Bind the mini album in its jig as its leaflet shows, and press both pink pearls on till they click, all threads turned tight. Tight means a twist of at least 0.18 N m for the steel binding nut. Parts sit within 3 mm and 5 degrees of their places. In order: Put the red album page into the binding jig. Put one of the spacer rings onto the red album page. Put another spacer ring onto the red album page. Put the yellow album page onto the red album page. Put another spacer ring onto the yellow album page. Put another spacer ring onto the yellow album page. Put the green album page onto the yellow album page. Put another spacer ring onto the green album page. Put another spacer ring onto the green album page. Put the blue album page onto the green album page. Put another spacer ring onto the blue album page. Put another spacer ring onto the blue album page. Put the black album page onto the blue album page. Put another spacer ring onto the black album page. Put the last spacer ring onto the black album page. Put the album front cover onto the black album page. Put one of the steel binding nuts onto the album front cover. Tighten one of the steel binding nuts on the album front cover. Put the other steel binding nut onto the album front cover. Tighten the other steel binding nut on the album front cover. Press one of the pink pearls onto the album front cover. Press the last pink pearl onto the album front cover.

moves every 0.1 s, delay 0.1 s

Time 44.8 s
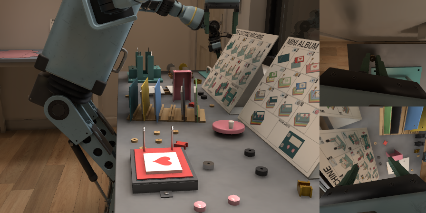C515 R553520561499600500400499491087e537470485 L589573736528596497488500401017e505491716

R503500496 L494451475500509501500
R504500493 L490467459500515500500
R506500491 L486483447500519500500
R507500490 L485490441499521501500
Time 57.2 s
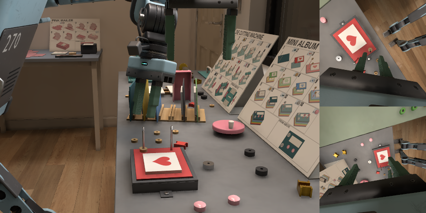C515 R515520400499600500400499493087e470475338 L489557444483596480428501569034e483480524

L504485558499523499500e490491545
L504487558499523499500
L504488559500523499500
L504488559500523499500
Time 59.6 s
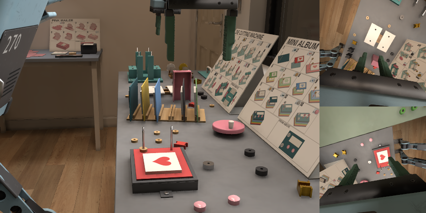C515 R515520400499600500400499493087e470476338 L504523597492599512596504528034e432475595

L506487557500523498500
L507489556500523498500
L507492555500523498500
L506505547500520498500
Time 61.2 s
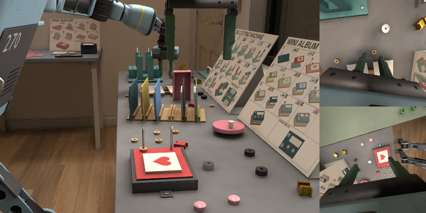C515 R515520400499600500400499493087e470475338 L508573635503599512597500477034e443496591

L500500500
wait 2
L503514501
L506528503
L506531502
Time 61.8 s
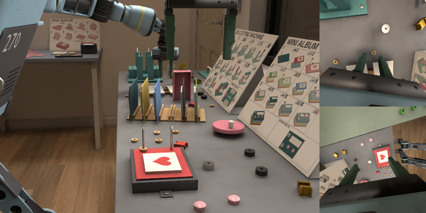C515 R515519400500600500400500493087e470475338 L508575635503599512597500477034e444498589

L503525501
L500514500500500500500
hold
hold
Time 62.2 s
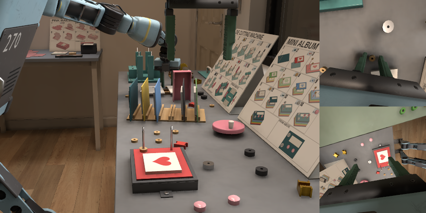C515 R515520400499600500400499493087e470475338 L510586635503599512597500477034e452508581

hold
hold
L500500500500500500466
hold
hold
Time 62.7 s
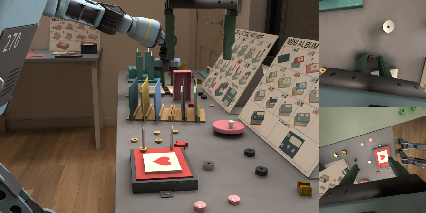C515 R515520400499600500400499493087e470475338 L510586635503599512597500477024e452508581

hold
hold
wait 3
L500484500
L500467501
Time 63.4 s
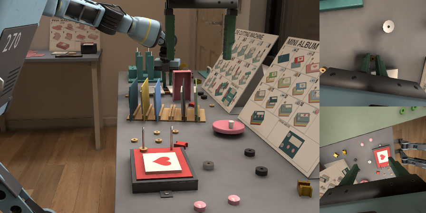C515 R515520400499600500400499493087e470475338 L510585635503599512597500477017e452508581

L499452501
L500445499
L500440500
L500440500
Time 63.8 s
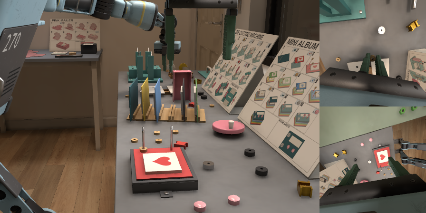C515 R515519400499600500400499493087e470475338 L510563635503599512597500477017e444495590

L500441499e494473504
L500444496500498501500e496473501
R501499500 L499455480500491501500
R502499500 L499469462500484500500
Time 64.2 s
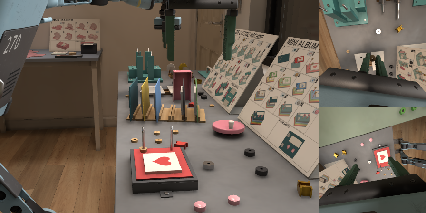C515 R515520400499600500400499493087e470476338 L510539634502599512598500480017e441483592

R502499501 L499488450500479500500
R502501501 L499503444499476500500
R503501500 L499510441499474500500
R503500500 L499511440499474500500
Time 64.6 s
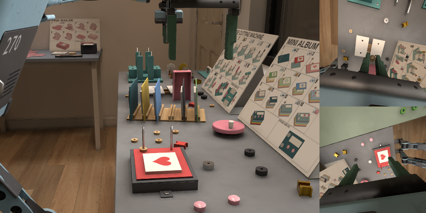C515 R516519400499600500400499493087e471476339 L509534612499599513599500512017e434479595

R503500500 L498511439499474500500
R503500500 L498510439499474500500e509497496
R502500500 L499510440499474500500e513496493
R502500501 L500511439499474500500e516497492
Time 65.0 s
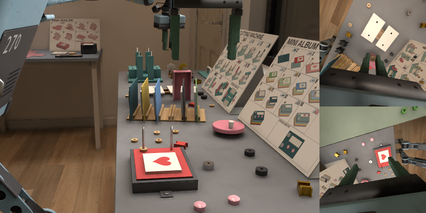C515 R517519400500600500400500493087e471476339 L508538586494599511587500549017e435479594

R503502500 L499512439499474500500
R503500500 L499509440499474500500
R503499500 L499509440499474500500
L498509440499474500500e524498484
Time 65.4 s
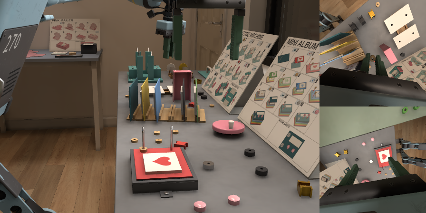C515 R518519400499600500400499493087e472476340 L507542559490599508562500579017e443478590

R502500500 L499509440500474500500e524496482
R503500500 L499509440500474500500e526497479
L499509440499475500500
R502501501 L499509440499475500500
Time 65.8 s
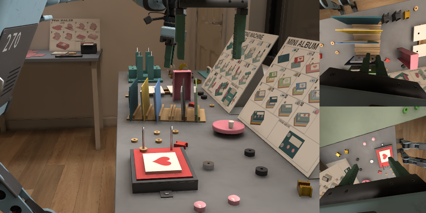C515 R520519400499600500400499493087e472475340 L506546533488599504527500596017e454477582

R503499501 L499509440500474499500
R503500500 L499509440500474499500e527500468
R502500500 L499509440499474500500e525500467
R502500500 L499508440499474500500e525502463
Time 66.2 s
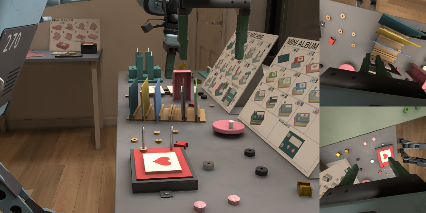C515 R521520401499600500400499493087e472475341 L506550507488599499489500599017e466477569

R503500500 L500508440499474500500e523502461
R503500500 L500509441499474499500
R502500500 L499509441500474499500
R502501500 L499509440500474500500
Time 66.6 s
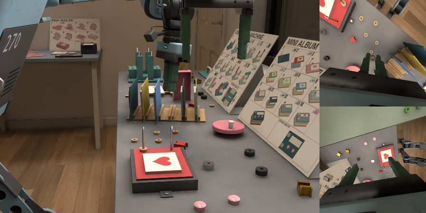C515 R522519401499600500400499493087e473475342 L505554481489599494452500587017e476478552

R503500500 L500508440499474500500
L500509441499475500500
R502500501 L499509442499475499500
R502500501 L499508444500476499500
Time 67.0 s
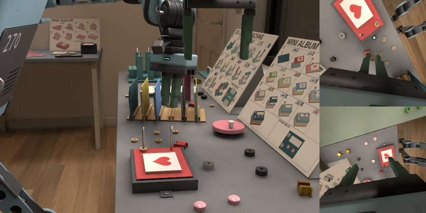C515 R523519401499600500400499493087e473475342 L505558454492599491422500563017e482481531

R502500500 L500506455500480500500
L500505469499486500500
L500502485499493499500
L500500496
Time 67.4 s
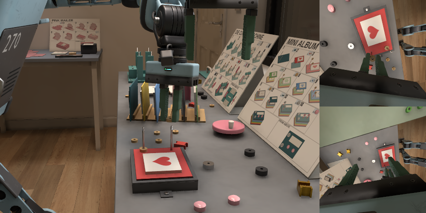C515 R523520401499600500400499493087e474475343 L504561437495599489408500540017e483484514

L500500500500500500500
hold
hold
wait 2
L503503505
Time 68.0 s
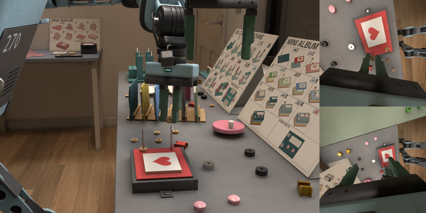C515 R523520401499600500400499493087e474475343 L504561437495599489408500540017e483484513

L504507510
L503508508
L501506503
L500505500
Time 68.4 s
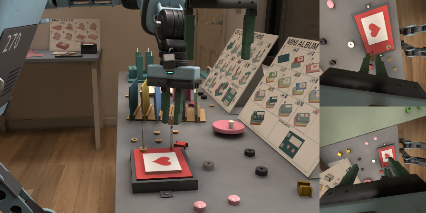C515 R523520401499600500400499493087e474475343 L505563439495599489408500540017e483485515

L500506500
L500512500
L500519500
L500523500e500510495
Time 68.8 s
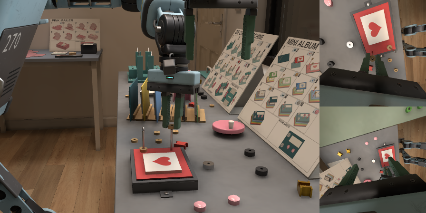C515 R523519401499600500400500493087e474475343 L505566439495599489408500540017e483487514

L500524500
L500521499
L500517500
L500510500
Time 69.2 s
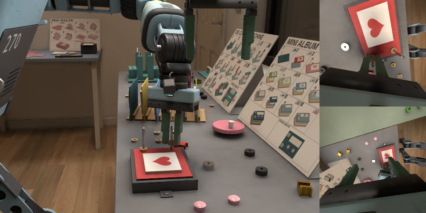C515 R523519401499600500400499493087e474476343 L505576439495599489408500540017e483493512

hold
hold
hold
hold
L500500501500500500517
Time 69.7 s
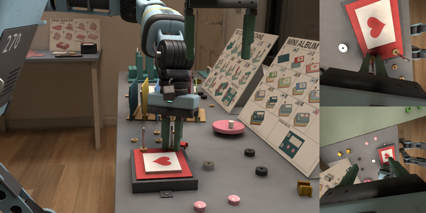C515 R523519401499600500400500493087e474475343 L505579439495599489408500540017e483494512

hold
L500500500
hold
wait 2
L500492500
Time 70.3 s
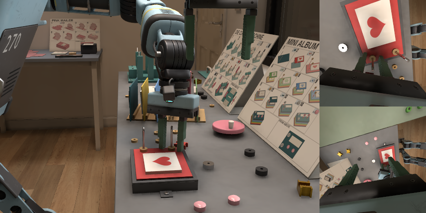C515 R523520401499600500400499493087e474476343 L505579439495599489408500540034e483494512

L500479500
L500464502
L498453505500499500500
L495455517501498500500
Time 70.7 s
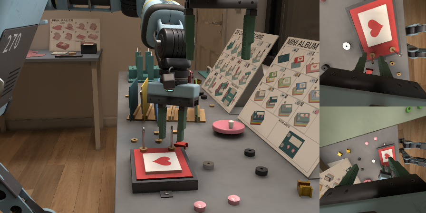C515 R523520401499600500400499493087e474476343 L505570440495599489408500540034e483489514

L490467534502496499500
L487480547502494499500
L485489553502494499500
L485493555502494499500e487483550
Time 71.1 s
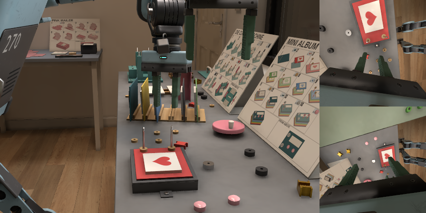C515 R523520401499600500400499493087e474476343 L502555453498600490406501534034e482477528

L485494555502494499500e484482546
L485493554503493499500e481485546
R500500500 L484494555503493499500e478491547
Re500498500 L485493555503494499500e474491547
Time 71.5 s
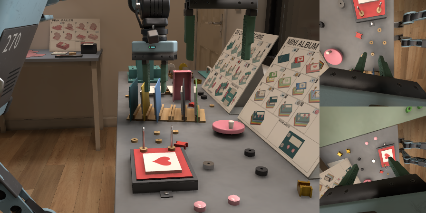C515 R523520401499600500400499493087e474475343 L495552476501600493403503525034e475469550

L485494555503494499500e470492546
L485494554503494499500e467494544
L486492553502494499500
L487494546502494499500
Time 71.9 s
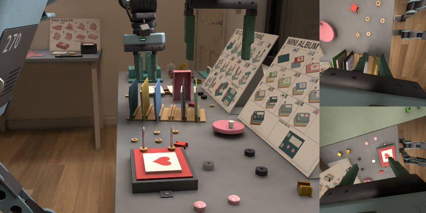C515 R523519401499600500400499493087e474475343 L489548500504600497401504516034e463466570

L490497535502496499500
L494498521502498500500
L497499509501499500500
hold
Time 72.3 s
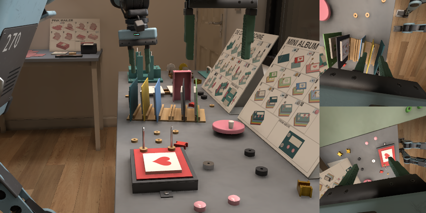C515 R523519401499600500400499493087e474475343 L484547516505600499401506510034e450467582

hold
hold
hold
L504508500500500502488
L507517501
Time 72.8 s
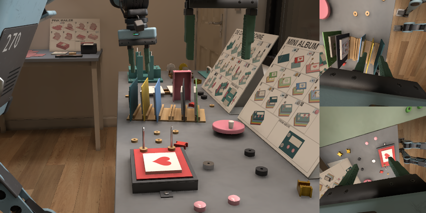C515 R523519401499600500400499493087e474475343 L484546516506600499401506510034e450467583

L506522501501500502500e510506494
L504522500
L502519500500500501500
L501515500
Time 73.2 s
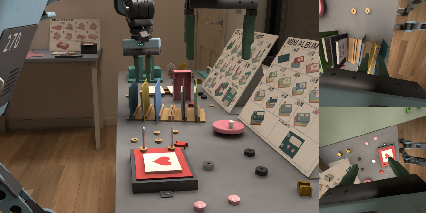C515 R524520401499600500400499493087e474475343 L487555517503600500401503510022e454470580

L500508500
L500503500
hold
hold
L500500500500500500478
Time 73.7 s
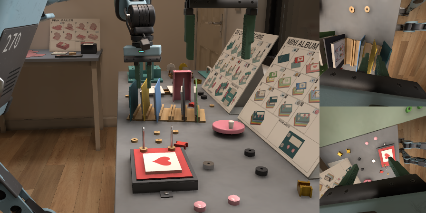C515 R523519401499600500400500493087e474475343 L487559517502600500400502510022e455473580

hold
hold
hold
hold
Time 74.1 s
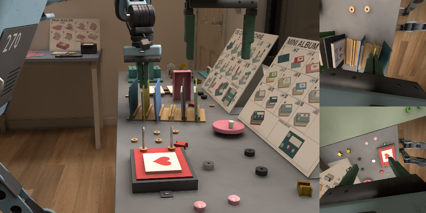C515 R523519401499600500400499493087e474475343 L487559517502600500400502510002e455473580

hold
R500500500500500500503 L500484500
L500466500
L500452500e487477504
L499444500e486472501
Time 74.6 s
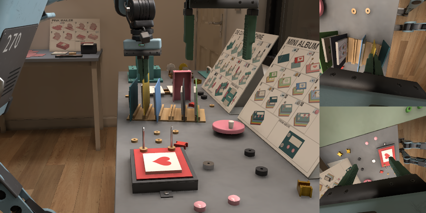C515 R524519401499600500400499493090e474475343 L487552517502600500401502510002e453470581

L499440499
R500500501 L499441499
R498500504500498500500 L501443498498498503500
R495499509500495500500 L502449495496495506500
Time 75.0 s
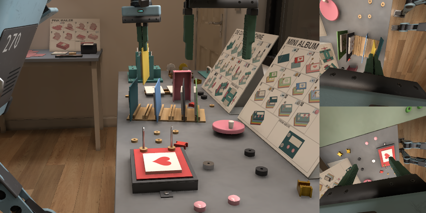C515 R523519401499600500400499493090e474475343 L487527516503600500401503510002e447459582

R489497519500490500500 L504472488493491512500e506491491
R485496528500486500500 L507496483489488518500e516502489
R483496531500484500500 L509508481487486520500
R483496532500484500500 L509510480486486520500
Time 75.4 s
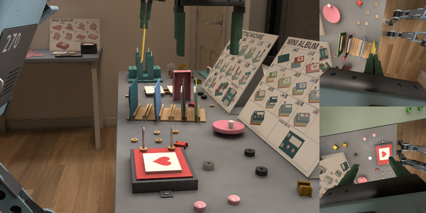C515 R519518409500600500402500479090e476474346 L488514512486598489401485498002e449455578

R482496532500484500500 L509509480487486520500
R482496532500484500500 L509508480487485520500
R482496531500483500500 L509508480487485520500
R482496531500483500500 L510508480487485519500
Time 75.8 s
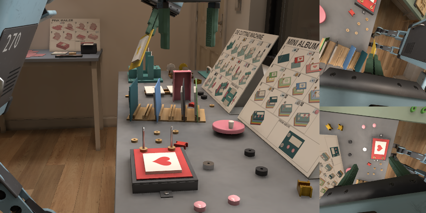C515 R511517423500600500410500456090e480473353 L492517503462585465413454483002e457463575

R482496532500484500500 L511507480487486519500
R482496532500484500500 L511506480486486520500
R482496531500484501500e508493524 L511506481486485520500
R482496531501484501500 L512506481487485520500
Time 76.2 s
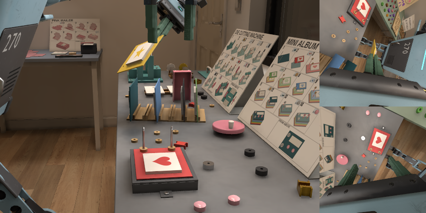C515 R503515436500600499424500435090e484471363 L497520494449562440436427478002e463474572

R483496532501484500500 L513505480487486520500
R482496532500484500500 L513505481487486520500
R482496531500484500500 L513506482487485520500
R483497532500484500500 L514505482487485520500
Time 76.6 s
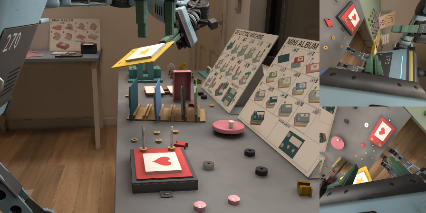C515 R496513450500600500443500418090e488469374 L502523486450533420466407483002e467486569

R486500536500485500500 L514505483487486519500
R489503538500486500500 L513505485489488517500
R497508533500491500500e502500531 L508503491493492510500
R503511525 L503501497497496504500e500503500
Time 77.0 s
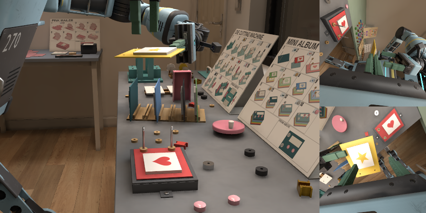C515 R489513466500600499463499407090e490469389 L508525478463504407497400497002e467498568

R504507514
L500499499
hold
hold
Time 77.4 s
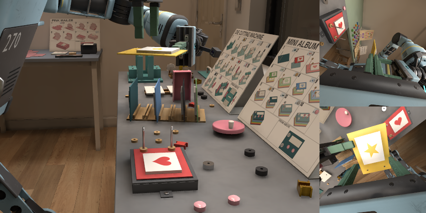C515 R490516473500600499466499406090e490469396 L509525477466500406500400500002e467498568

hold
R499510499501499499500
R498520498502498499500
R498521498
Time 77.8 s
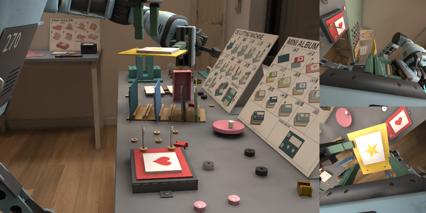C515 R490517473501600500466500406090e490470395 L509525477466500406500400500002e467498568

R500516499
R500509501
R500503501
hold
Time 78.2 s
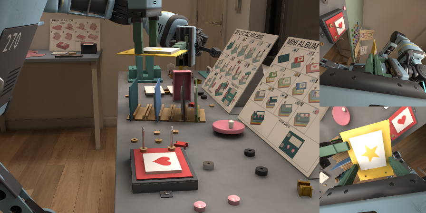C515 R490525472501600501467501406090e491474394 L509525477466500406500400500002e467498568

hold
R500500500500500500460
R500500500500500500460
R500500500500500500460
R500500500500500500460
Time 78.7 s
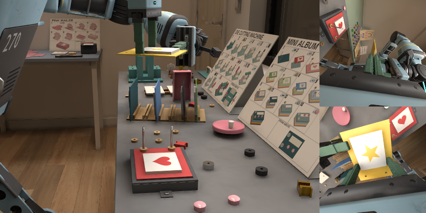C515 R490525472501600501467501406074e491474394 L509525477466500406500400500002e467498568

R500500500500500500490
R500500500500500500490
R500500500500500500490
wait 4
L500500500500500500520
hold
hold
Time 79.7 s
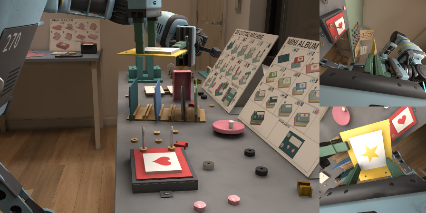C515 R490525472501600501467501406073e491474394 L509525477466500406500400500011e467498568

hold
hold
hold
L502500508
L507500521
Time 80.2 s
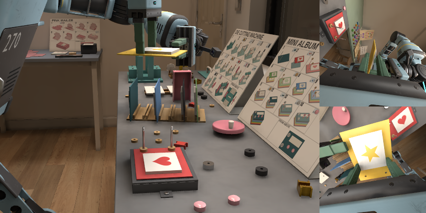C515 R490525472501600501467501406073e491474394 L509525478466500406500400500022e467498568

R500501498500501500500 L513501534502500499500
R501504494500503500500 L517504542505500498500
R504509487500508500500 L518509543511501496500
R506515478500515500500 L518515538518502493500
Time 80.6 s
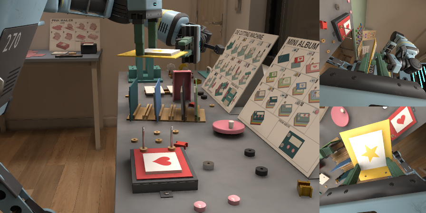C515 R490526470501600501464501407073e491474393 L515527493466506406498400494022e466498570

R507518472500519500500 L519519534523502490500
R507520471500519500500 L520520534526502489500
R507519472500519500500 L520520536526501489500
R507520472500519500500 L520520536525501490500
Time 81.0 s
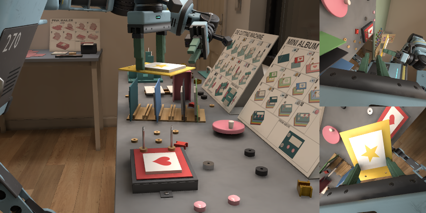C515 R493534459501600501440501420073e491478382 L524535509467542416483409461022e468491567

R507519471500519500500 L521519537525501490500
R507519471500519500500 L521518537526502490500
R507520471500519500500 L521518538526502489500
R507520472499519501500 L521518538526501489500
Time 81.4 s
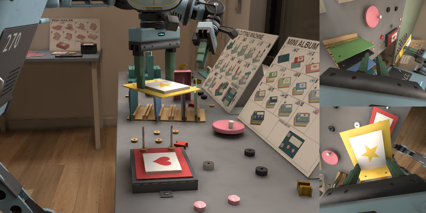C515 R496542446501600501419501441073e489483370 L533543525475575438469434432022e471485562

R507519472499519501500e492506477 L521518538526501489500
R507519472500519500500 L522517539525502490500
R507519471500519499500 L522516539525502490500
R507519472500519500500 L521515538525501490500
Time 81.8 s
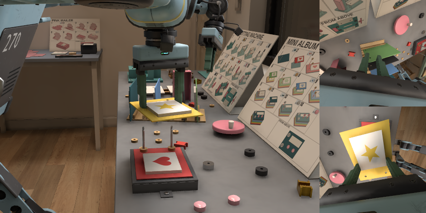C515 R499551434500600500406500467073e485487360 L542551542487595471460468414022e474481558

R506518477500516500500 L518512532521501491500e502501496
R504516483500511500500 L513508522515501493500e501504500
R502512491500506500500 L508506513509501496500
R501505497 L503502505504500498500
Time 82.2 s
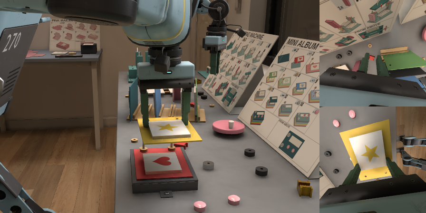C515 R502559425500600500401500488073e481491352 L549555554499600498456498410022e475482556

hold
hold
hold
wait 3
R497502505
